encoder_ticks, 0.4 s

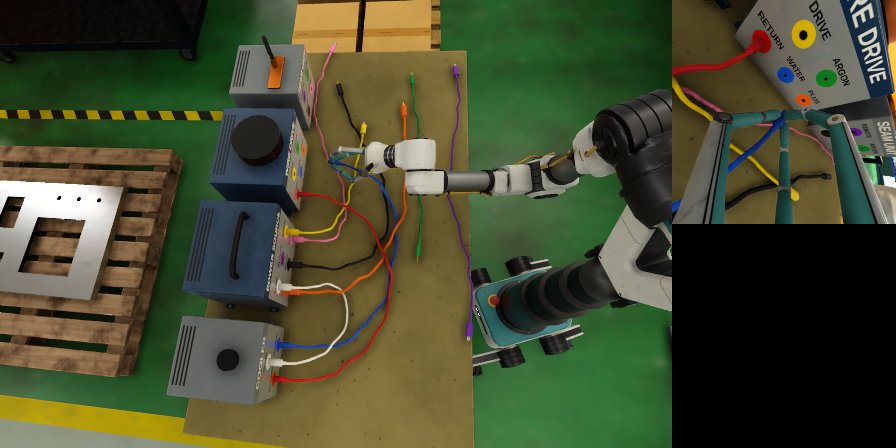R joints -8 12 15 118 -11 -61 88, 516 -541 72, 69 -47 -55, -26 -87 43, 9, tips 0 -12 198, 6 3 198, -11 7 199. Torso joints 409. Base. Camera 541 16 1089, 2 -34 -94, -96 27 -12
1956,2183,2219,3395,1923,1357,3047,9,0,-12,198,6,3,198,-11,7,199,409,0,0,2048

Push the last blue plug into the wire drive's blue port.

1966,2284,2198,3329,2095,1435,2973,0,-1,-2,194,1,1,195,1,-5,192,409,0,0,2048
